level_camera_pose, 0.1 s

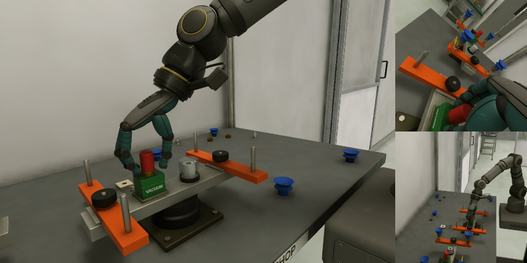R -83 129 333, 2 100 2, -96 2 -29, 28, tips 13 19 104, 18 60 105, 3 60 105. Base. Camera 247, -1 23 97, 100 6 0
R479532333502600502404502471028t500500500i500500500m500500500 B500500500

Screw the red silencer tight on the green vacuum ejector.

R479532333501600501438501422028
